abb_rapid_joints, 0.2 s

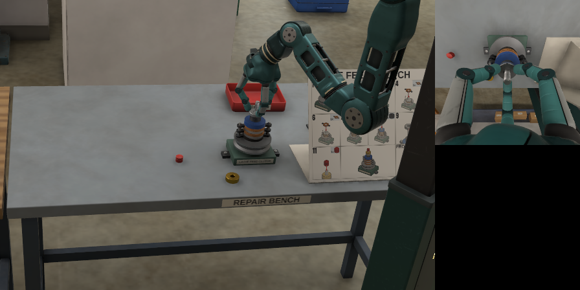R joints 1 -4 128 17 -87 158, 391 24 152, 0 0 -100, -91 -42 0, 27, tips 0 -23 152, 18 11 151, -18 10 151. Torso joints 825. Base. Camera -626 1405 1087, 54 -66 -53, -73 -68 9
MoveAbsJ [1.3,-4.2,127.9,16.6,-86.9,158.4], vmax, fine, tool0;
g_MoveTo 26.7;
Set_thumb [0.0,-23.4,151.6];
Set_index [18.4,10.6,151.1];
Set_middle [-17.6,10.2,151.2];
Set_torso [825.3];
Set_base [0.0,0.0,0.0];

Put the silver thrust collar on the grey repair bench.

MoveAbsJ [1.3,-4.1,127.6,16.6,-86.8,158.4], vmax, fine, tool0;
g_MoveTo 8.6;
Set_thumb [0.0,-18.6,149.7];
Set_index [11.6,6.5,148.6];
Set_middle [-10.5,6.3,148.4];
